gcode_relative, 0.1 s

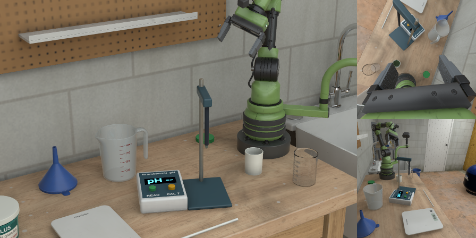R 165 -74 400, 46 -42 -79, -23 -91 35, 94. Camera 1840 161 849, -90 -22 -38, -23 97 -1

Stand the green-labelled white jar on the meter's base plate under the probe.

G91 G1 X1.0 Y0.7 Z-0.9 A-0.1 B0.3 C0.3 S94.0
